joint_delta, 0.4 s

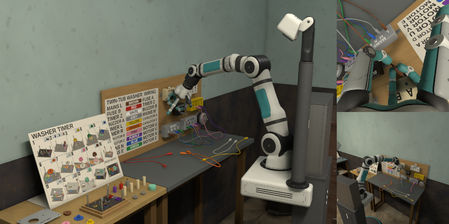R joints 26 17 88 13 43 -23, 686 -257 228, 55 -9 -83, 82 -14 56, 19, tips 0 -17 133, 111 -36 131, 11 14 133, -11 14 133, -113 -37 129. Torso joints 528. Base. Camera -268 1811 721, 42 -88 -22, -90 -43 0

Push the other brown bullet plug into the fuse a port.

R498491502499501502485t500500500i502499498m487497493r512499494l500500500 B500500500
